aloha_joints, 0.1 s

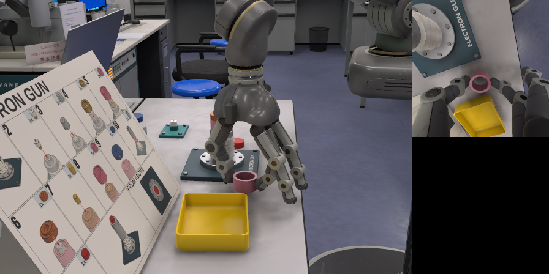R joints -39 55 47 79 -63 75 -96, 313 598 37, 0 0 -100, -98 21 0, 41, tips 0 -33 176, 30 95 176, 0 30 178, -30 96 176. Torso joints 738. Camera 109 1430 427, 30 -89 -34, -95 -31 -2
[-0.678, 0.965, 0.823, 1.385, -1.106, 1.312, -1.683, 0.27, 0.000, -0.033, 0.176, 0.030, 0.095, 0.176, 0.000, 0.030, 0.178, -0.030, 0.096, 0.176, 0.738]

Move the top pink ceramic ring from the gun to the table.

[-0.679, 0.971, 0.821, 1.385, -1.107, 1.304, -1.679, 0.17, 0.000, -0.028, 0.175, 0.030, 0.095, 0.176, 0.000, 0.022, 0.175, -0.030, 0.095, 0.176, 0.738]
